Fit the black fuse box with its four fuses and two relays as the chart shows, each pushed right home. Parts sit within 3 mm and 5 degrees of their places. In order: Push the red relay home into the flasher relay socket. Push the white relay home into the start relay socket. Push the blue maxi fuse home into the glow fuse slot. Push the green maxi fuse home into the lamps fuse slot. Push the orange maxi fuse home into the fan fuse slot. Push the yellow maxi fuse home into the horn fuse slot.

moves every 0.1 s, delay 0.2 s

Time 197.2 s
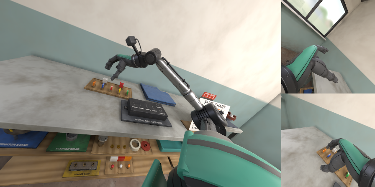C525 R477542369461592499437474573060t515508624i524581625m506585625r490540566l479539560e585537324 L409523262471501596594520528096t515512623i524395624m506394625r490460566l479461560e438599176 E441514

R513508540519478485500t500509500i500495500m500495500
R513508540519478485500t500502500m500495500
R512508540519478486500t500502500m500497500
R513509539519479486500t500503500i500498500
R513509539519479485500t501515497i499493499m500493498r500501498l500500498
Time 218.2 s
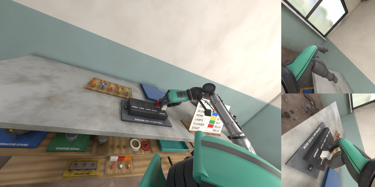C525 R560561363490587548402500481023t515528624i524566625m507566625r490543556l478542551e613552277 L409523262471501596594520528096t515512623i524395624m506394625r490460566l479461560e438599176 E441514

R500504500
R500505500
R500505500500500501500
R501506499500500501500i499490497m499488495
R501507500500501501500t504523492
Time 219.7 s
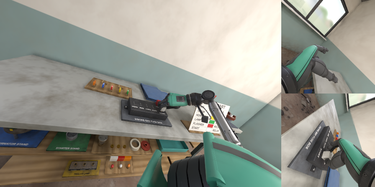C524 R560566363486585551401493485021t509531623i523566624m507567625r490543556l478542551e609568277 L409523262471501596594520528096t515512623i524395624m506394625r490460566l479461560e439598176 E441514

R501514502e480527512
Re489513506
hold
hold
hold
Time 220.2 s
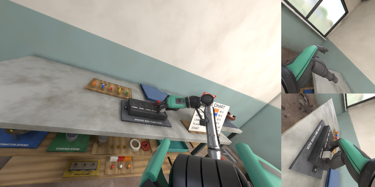C524 R560567363485584552401491486021t508531623i524566625m507567625r490543556l478542551e600581283 L409523262471501596594520528096t515512623i524395624m506394625r490460566l479461560e439599176 E441514

R499504501497496494500t511537482i497481493e508487504
R497497502496494490500t511535484i497482494m498479491e515473508
R497495501497495492500t509534485i497483494m498480492
R499495500t505527490i499487496m499486495e508485501
R499497499t500510498i500495499m500495499e507489496
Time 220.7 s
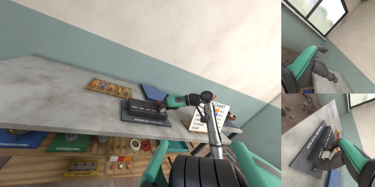C525 R560566363490587548402499482022t512530623i523566625m507566625r490543556l478542551e604573284 L409523262471501596594520528096t515512623i524395624m506394625r490460566l479461560e438599175 E441514

R499500499t498500500i501500500m501500500e505493495
Rt498500499i500501500m500502500e505492495
R500499500t498500499i499502500m500503500
R500494500t499500499i499503500m500503500
R499488500t499498500i500504500m500504500
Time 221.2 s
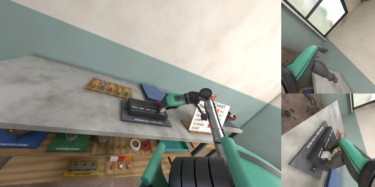C525 R560566363490587548402500481026t511526624i524567625m508568625r490543556l478542551e606569282 L409523262471501596594520528096t515512623i524395624m506394625r490460566l479461560e438599176 E441514

R497478500t499498500i500502500m500502500
R493471502t504499501i500498500m499496500r500497510l501497508
R478475506t505499501i500496500
R462486511m499494500
R452495514i500496500m500496500r500500503
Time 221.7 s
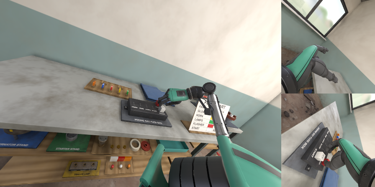C524 R557556364490587548402500481030t512524624i523569625m507569626r490541561l478540555e607563289 L409523262471501596594520528096t515512623i524395624m506394625r490460566l479461560e438599176 E441514

R449500515500501500500t500501500i500498500m500499500e490487528
R449502515t501510498i500497499m500496498r500500499
R449502515500501500500t500503500i500499500m500499500r500500501
R448501514499502501500t500504500i500498500
R448501514t501509498i499496499m499496499r500500499l500500499
